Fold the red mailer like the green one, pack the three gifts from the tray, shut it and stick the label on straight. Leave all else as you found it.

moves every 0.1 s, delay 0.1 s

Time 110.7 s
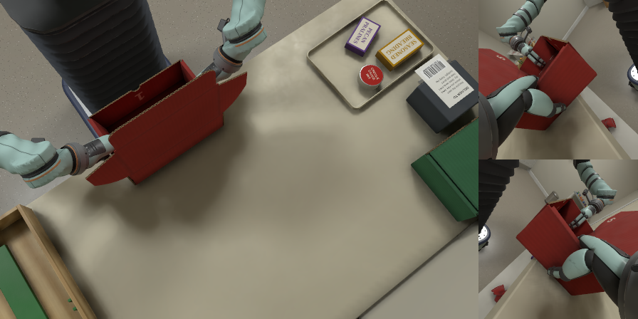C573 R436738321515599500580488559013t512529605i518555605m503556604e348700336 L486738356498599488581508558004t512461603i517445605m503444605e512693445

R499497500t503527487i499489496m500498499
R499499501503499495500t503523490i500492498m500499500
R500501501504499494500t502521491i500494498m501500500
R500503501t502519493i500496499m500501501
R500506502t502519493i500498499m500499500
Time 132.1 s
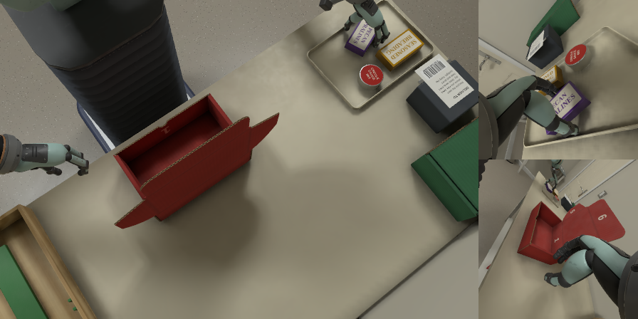C573 R424700302508599488599494514030t512518604i517561605m503561605e329676313 L582737397500600500416500554070t513502604i518420605m503420605e533670474

hold
Lt500494500i500505500m500505500
hold
Lt500494500i500505500m500505500
Lt500494500i500505500m500505500
Lt500494500i500505500m500505500
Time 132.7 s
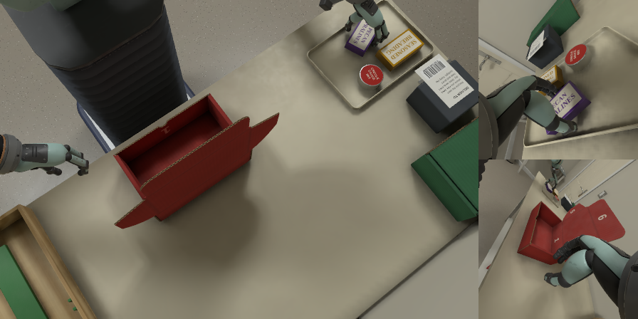C573 R424700302508599488599494514030t512518604i517561605m503561605e329676313 L582737397500600500416500554060t513497604i518425605m503424605e533670474

Lt500495500i500505500m500505500
Lt500495500i500505500m500505500
Lt499500500i500501500m500505500
Lt500497500i500501500m500501500
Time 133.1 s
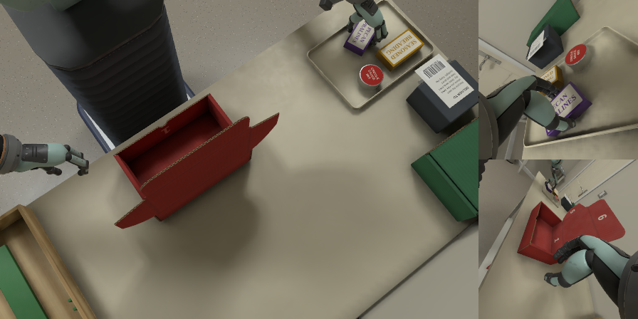C573 R424700302508599488599494514030t512518604i517561605m503561605e329676313 L582737397500600500416500554050t513492604i518430605m504430606e533670474

Lt500492500i500504500
Lt501488499i500506499m500501499
Lm500503499
Li500507499m500504499
Li500507500
hold
Lm500504500
hold
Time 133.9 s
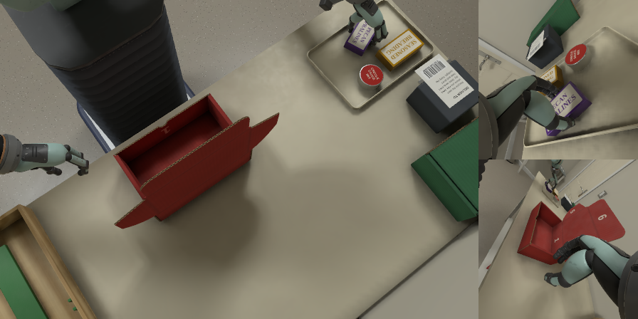C573 R424700302508599488599494514030t512518604i517561605m503561605e329676313 L582737397500600500416500554048t513490604i518430605m504430605e533670474

L499492500
L499480500
L498471500
L496467499500501500500
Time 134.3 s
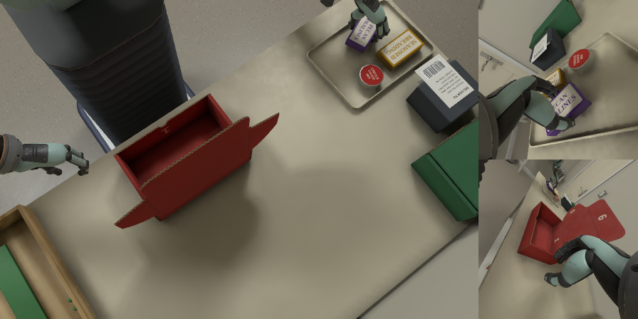C573 R425700302508599488599494514030t512518604i517561605m503561605e329676313 L582732397500600500416500554048t513490604i518430605m504430605e533667474

L490464494500503500500
L483460488500504500500
L475462483500505500500
L469470478500505500500
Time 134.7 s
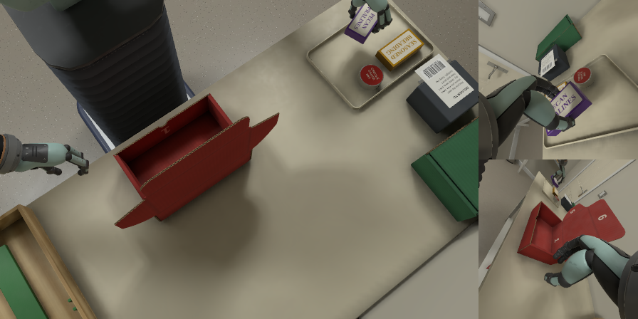C573 R424700302508599488599494514030t512518604i517561605m503561605e329676313 L577716393500600500418500557048t513490604i518431605m504430605e535656476

L464481474500505500500
L458491471500505500500
L456496470500505501500
L455498470499505501500
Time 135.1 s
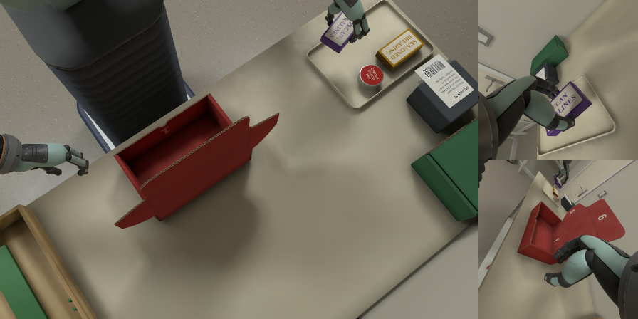C573 R424700302508599488599494514030t512518604i517561605m503561605e329676313 L560710382501600501423500563048t513490604i518431605m504430605e537656472

L455499470499505500500
L456499469500504500500
L456499469500504501500
L456499470500505501500
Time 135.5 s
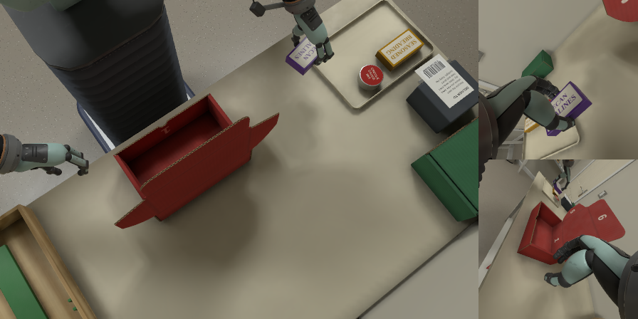C573 R424700302508599488599494514030t512518604i517561605m503561605e329676313 L540710368501600500427500568048t513490604i518431605m504430605e539667460

L455499470500505501500
L455499470499505500500
L456499470499505500500
L456499470500504500500
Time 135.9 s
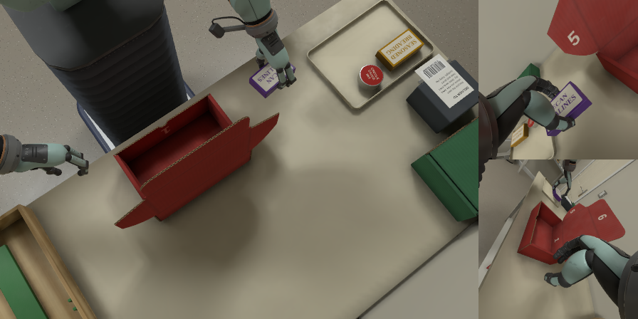C573 R424700302508599488599494514030t512518604i517561605m503561605e329676313 L521711355501600500433500574048t513490604i518431605m504430605e539677441

L456499470500504501500
L456499470500505501500
L457500471500504500500
L456500471499504500500
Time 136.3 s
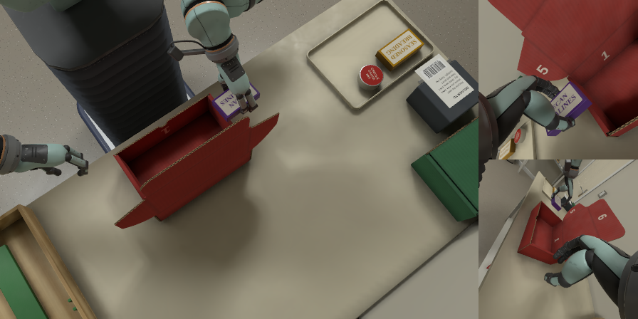C573 R424700302508599488599494514030t512518604i517561605m503561605e329676313 L501711341500600501437500578048t513490604i518431605m504430605e534684419

L456500470499504501500
L457501470500504501500
L467501478500503500500
L485500491
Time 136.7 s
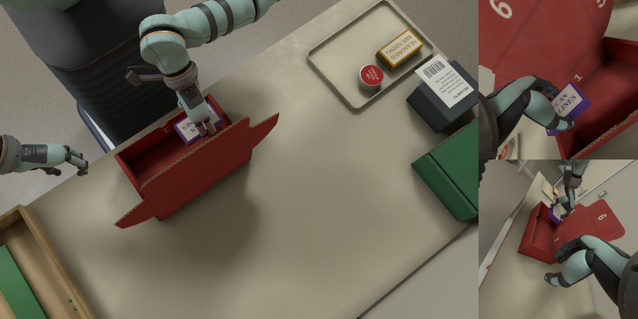C573 R424700302508599488599494514030t512518604i517561605m503561605e329676313 L482712328501600501442500581048t513490604i518431605m504430605e522686399

hold
hold
L501498502
L500505501
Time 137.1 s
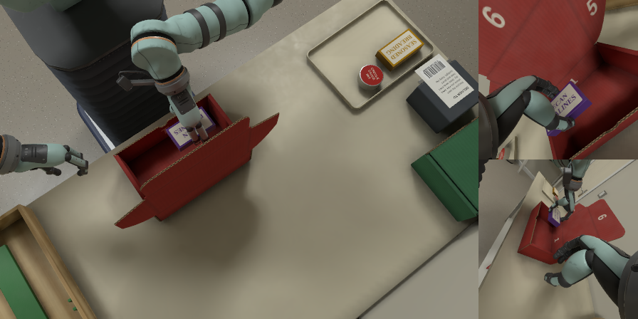C573 R424700302508599488599494514030t512518604i517561605m503561605e329676313 L480712327500600500442500582048t513490604i518431605m504430605e520687395

L500517501
L500525502
L501527502
L501527502
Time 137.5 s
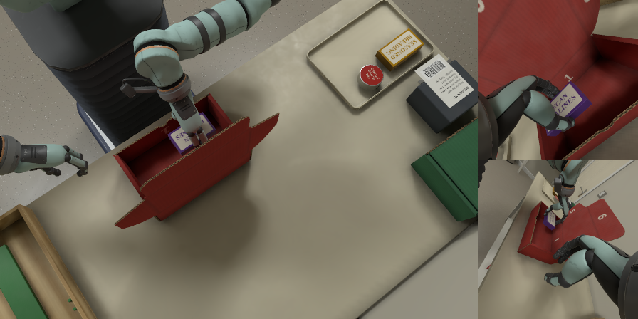C573 R424700302508599489599494514030t512518604i517561605m503561605e329676313 L480721327501600501442500582048t513490604i518431605m504430605e519690398

L501527502
L500523501
L500517501
L500512501
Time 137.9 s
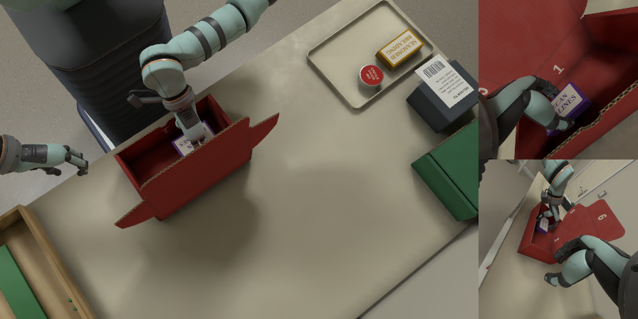C573 R424700302508599488599494514030t512518604i517561605m503561605e329676313 L480732327501600501442500582048t513490604i518431605m504430605e518694401

L500510502
L500507502
hold
L500499501
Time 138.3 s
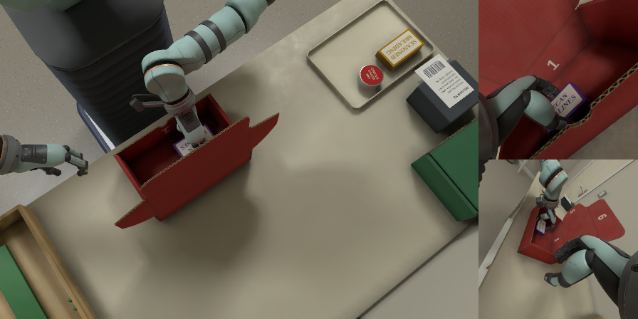C573 R424700302508599488599494514030t512518604i517561605m503561605e329676313 L480737327501600500442500582048t513490604i518431605m504430605e517695402

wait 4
L501499502
hold
L500498502
hold
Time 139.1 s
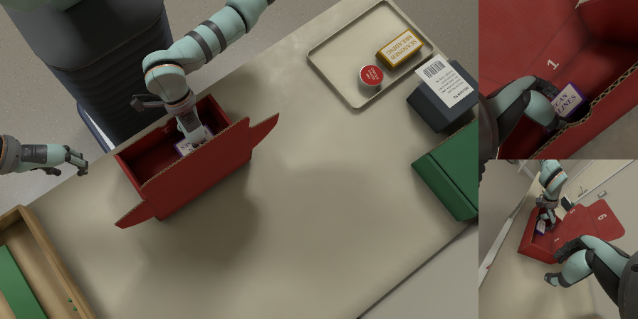C573 R424700302508599488599494514030t512518604i517561605m503561605e329676313 L480737327500600500442500582048t513490604i518431605m504430605e517695402

hold
Lt500493500i499505500m500503500
Lt500498500i500502500m500501500
Lt500501500i500499500m500499500
Lt500501500m500498500
Lt500501500i500498500m500498500
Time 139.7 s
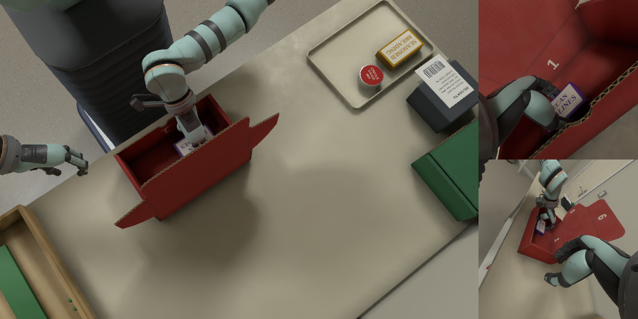C573 R424700302508599488599494514030t512518604i517561605m503561605e329676313 L480737327500600500442500582050t513492604i518430605m503429606e517695402

Lt500502500i500497500m500497500
Lt500503500i500496500
Lt500503500i500498500
L500497501
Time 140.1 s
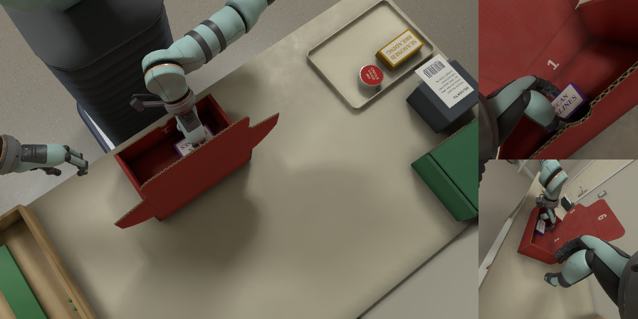C573 R424700302508599488599494514030t512518604i517561605m503561605e329676313 L480737327500600500442500582056t513494604i518426605m503426606e517695402

L500489501
L500479501
L500471502e504492494
L500470502e505490493
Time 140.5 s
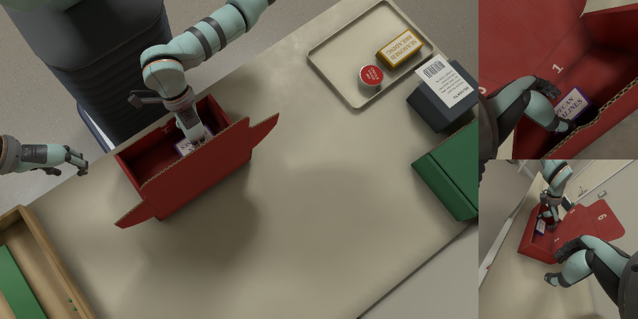C573 R424700302508599488599494514030t512518604i517561605m503561605e329676313 L480731327500600500442500582057t513495604i518426605m503426606e517695402

L501480501e502494495
hold
L500498501
hold
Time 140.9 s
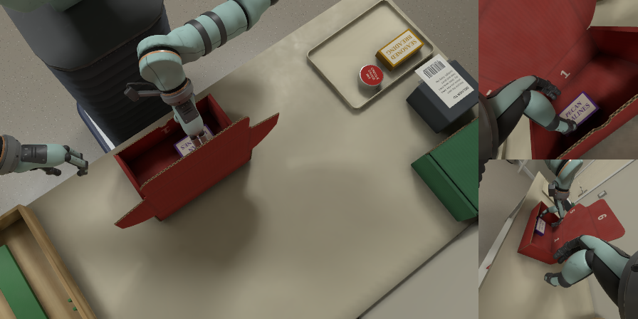C573 R424700302508599488599494514030t512518604i517561605m503561605e329676313 L480724327500600500442500582057t513495604i518426605m503426606e519692400

L500496502t500503500i500497500m500497500
L501482502t500508500i500492500m500492500
L503469503t500508500i500492500m500492500
L511471510
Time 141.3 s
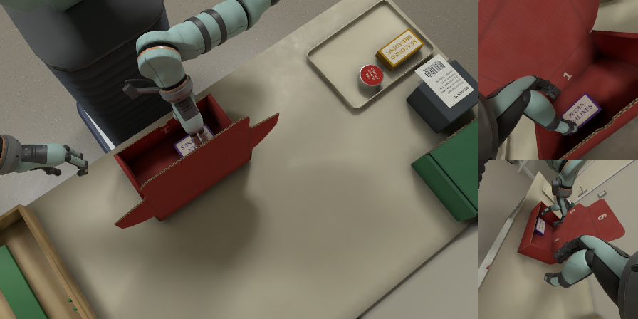C573 R424700302508599488599494514030t512518604i517561605m503561605e329676313 L481719327500600500442500582067t513500605i518421606m503421606e519691399

L520479519
L528486526
L534491529
L540495528501500499500
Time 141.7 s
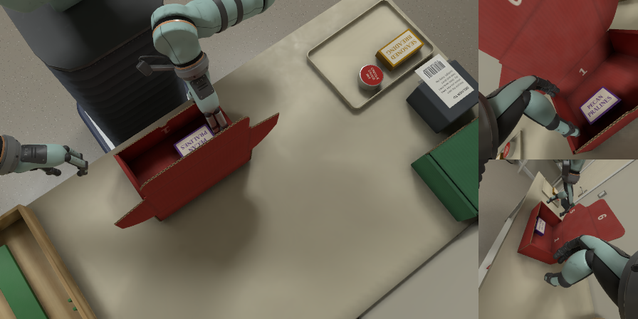C573 R424700302508599489599493514030t512518604i517561605m503561605e329676313 L491711336500600500442500582074t513504604i518418605m503418606e526688405

L543497525501500498500
L544498522502499498500
L544499522502499498500
L544499523502499497500
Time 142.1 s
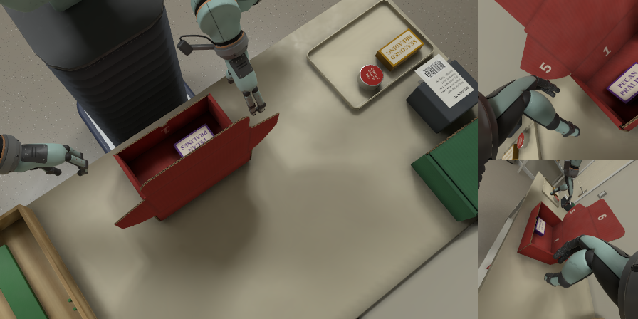C573 R424700302508599488599494514030t512518604i517561605m503561605e329676313 L510711346502600502442500581074t513504604i518418605m503418606e535683423

L545498523502499497500
L545498522502500498500
L544498522502500498500
L544498522501499497500
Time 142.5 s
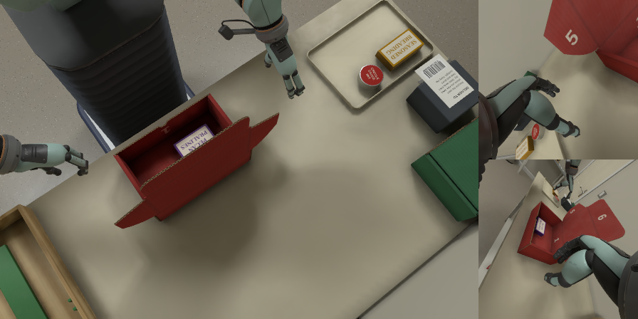C573 R424700302508599488599494514030t512518604i517561605m503561605e329676313 L530710355506600505442499581074t513504604i518418605m503418606e540676440

L544498522501499497500
L544498523502499497500
L544498523
L544498522501499498500
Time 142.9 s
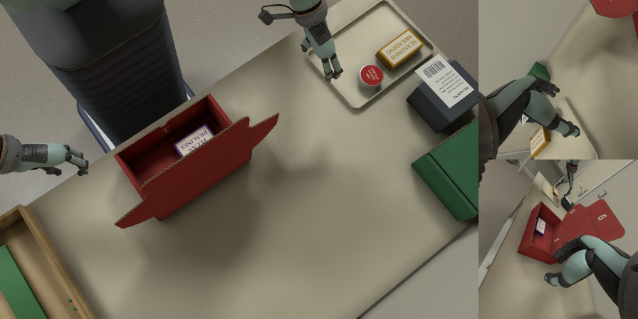C573 R424700302508599488599494514030t512518604i517561605m503561605e329676313 L550710364509599507441500581074t513504604i518418605m503418606e541669453

L544498522502499497500
L544498522502500497500
L544498522502500497500
L544499523502499497500
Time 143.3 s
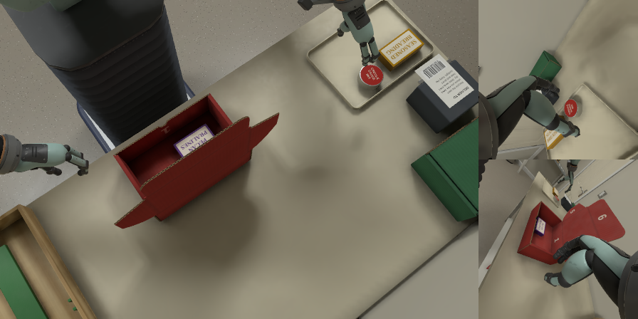C573 R424700302508599488599494514030t512518604i517561605m503561605e329676313 L571710374512599509440500580074t513504604i518418605m503418606e540662461

L545501523502499497500
L544503521502499497500
L542506518502499497500
L542510517502499497500
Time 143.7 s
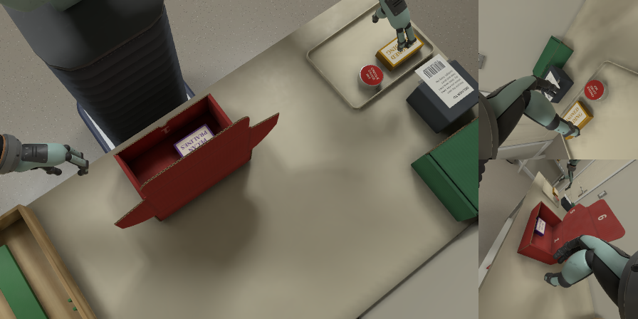C573 R424700302508599488599494514030t512518604i517561605m503561605e329676313 L591711383516598512439500580074t513504604i518418605m503418606e540660463

L539511515502499496500
L523507509
hold
hold
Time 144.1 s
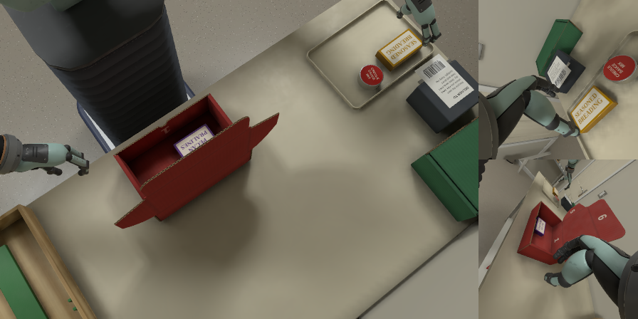C573 R425700302508599488599494514030t512518604i517561605m503561605e329676313 L605716388519597515439500579074t513504604i518418605m503418606e540664460

hold
hold
hold
hold
L499498499
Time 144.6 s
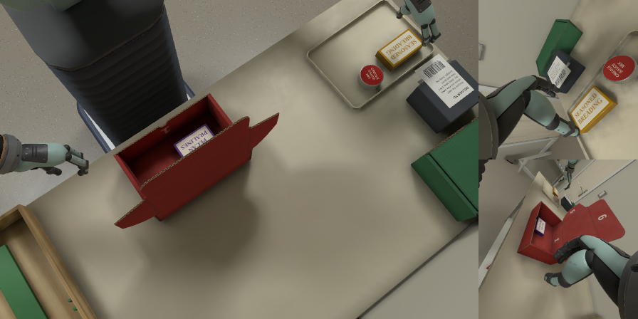C573 R424700302508599488599494514030t512518604i517561605m503561605e329676313 L605716388519597515439500579074t513504604i518418605m503418606e540664460

hold
hold
hold
L498512501
L498525501
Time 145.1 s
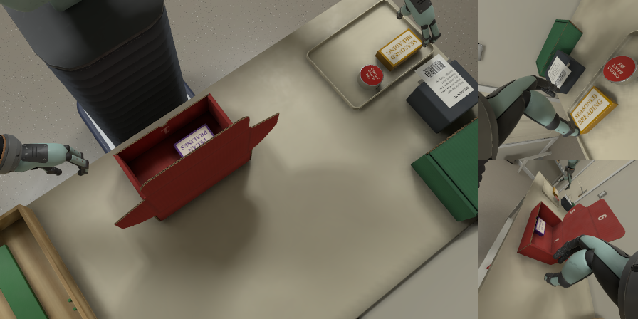C573 R424700302508599488599494514030t512518604i517561605m503561605e329676313 L605716387519597515439500579074t513504604i518418605m503418606e540664459

L498529501
L499528501
L499523500
L499519500
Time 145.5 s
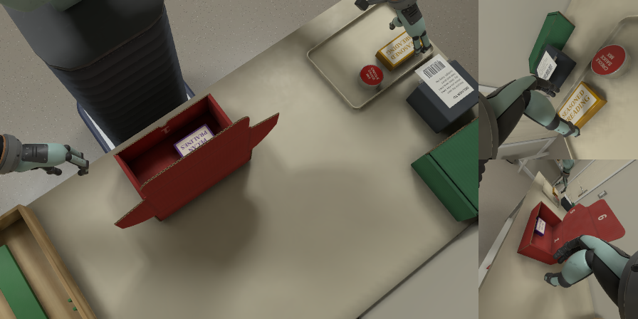C573 R424700302508599488599494514030t512518604i517561605m503561605e329676313 L604728387519597515439500579074t513504604i518418605m503418606e539671458

L498516501
L498513501
L499508501
hold
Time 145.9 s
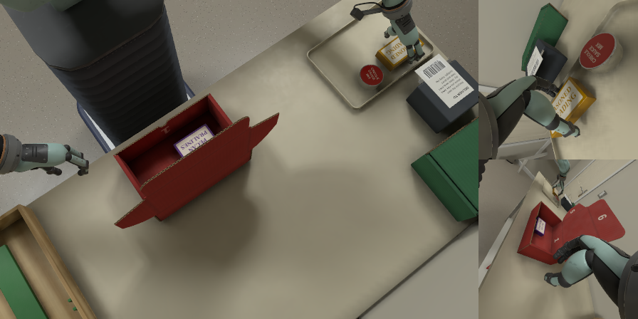C573 R424700302508599488599494514030t512518604i517561605m503561605e329676313 L604736387519597515439500579074t513504604i518418605m503418606e538675456

hold
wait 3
L499497501
hold
hold
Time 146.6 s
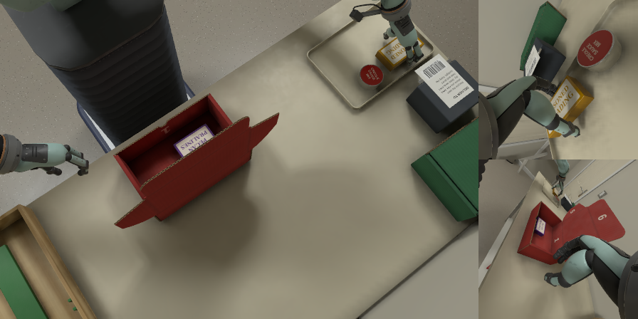C573 R424700302508599488599494514030t512518604i517561605m503561605e329676313 L604737388519597515439500579074t513504604i518418605m503418606e538675456

hold
Lt500495500i500505500m500504500
hold
Lt500495500m500504500
Lt500495500i500504500m500504500
Lt500495500i500504500m500505500
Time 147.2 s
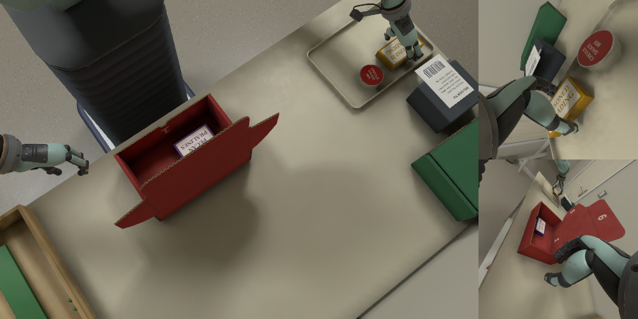C573 R424700302508599488599494514030t512518604i517561605m503561605e329676313 L604737388519597515439500579064t513499605i518423605m503422606e538675456

Lt500495500i500505500
Lt500495500i500504500m500505500
Lt500495500i500505500m500505500
Lt500501500i500500499m500505500
Lt500498500i500501500m500500499
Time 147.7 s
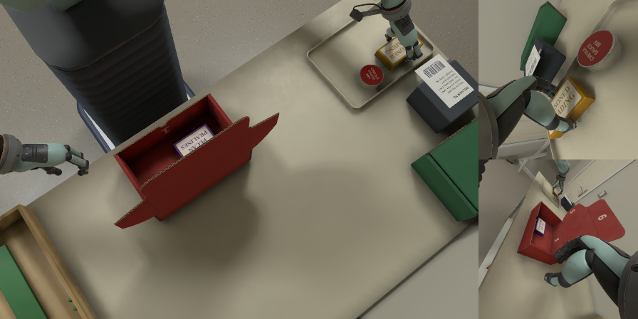C573 R424700302508599488599494514030t512518604i517561605m503561605e329676313 L604737388519597515439500579054t513494605i518428605m503427606e538675456

Lt500492500i500503500m500501499
Lt500488499i500506500m500501499
Lt500490500m500503500
Lt500490500i500507500m500505500
hold
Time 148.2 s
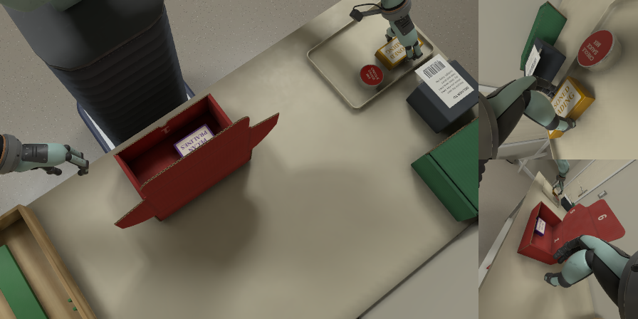C573 R424700302508599488599494514030t512518604i517561605m503561605e329676313 L604737388519597515439500579052t513492605i518428605m503428605e538675456

hold
L499486500t501490499
L499473501500501500500
L494468503500503500500
L488466506500505500500
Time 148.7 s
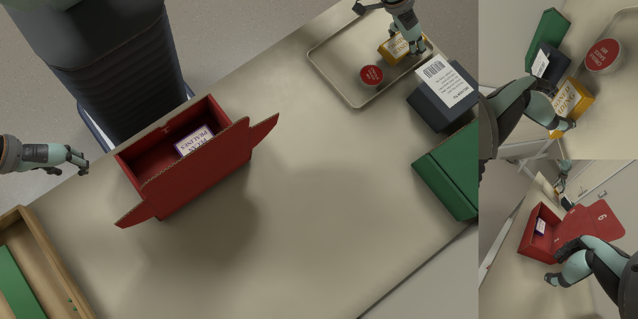C573 R425700302508599488599494514030t512518604i517561605m503561605e329676313 L604730388520597515440500580052t513492605i518429605m503428605e539672457

L477464511500510500500
L464465514500515500500
L458469510500517501500
L456474503500517501500
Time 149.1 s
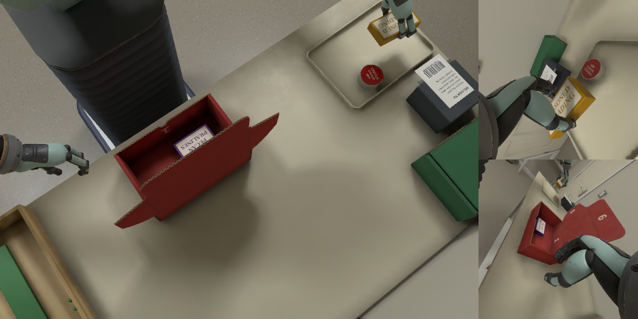C573 R425700302508599488599494514030t512518604i517561605m503561605e329676313 L592715392523597511454501589052t513492604i518429605m503428605e538659469

L455483491500516501500
L455491481500516501500
L454496474500515501500
L453498470500514501500
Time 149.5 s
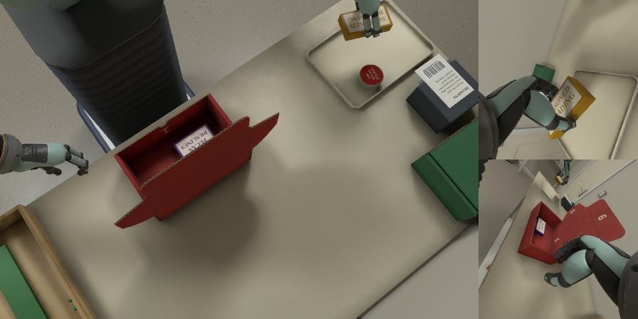C573 R424700302508599488599494514030t512518604i517561605m503561605e329676313 L573709387524597506477500597052t513492604i518429605m503428605e535648475

L453498469500514500500
L453498469500514500500
L453499469500514501500
L453499469499514501500
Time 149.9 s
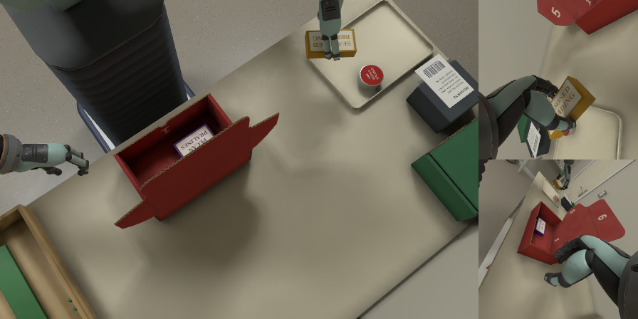C573 R424700302508599488599494514030t512518604i517561605m503561605e329676313 L552710374525597501498499600052t513492604i518429605m503428605e538655470

L453499469499515500500
L454499470500514501500
L454498470500514501500
L454498469499514500500
